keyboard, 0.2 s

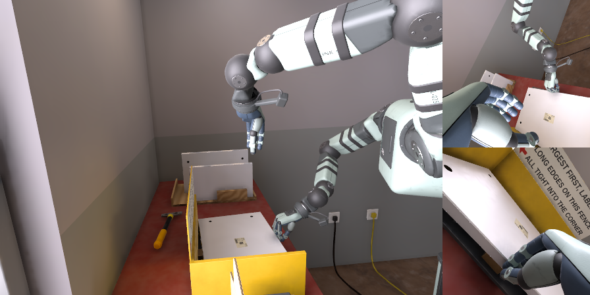R 194 543 837, -28 96 -2, -96 -28 -9, 0, tips 13 31 105, 17 39 104, 4 36 102, -10 41 102. L 80 147 625, -5 100 0, -34 -2 -94, 37, tips 13 -15 104, 18 -64 106, 3 -64 105, -11 -64 103. Base. Camera 576, -1 22 97, 100 4 0

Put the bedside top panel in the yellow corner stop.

R> a15 s2 index 1 1 0 L> d2 r1 x1
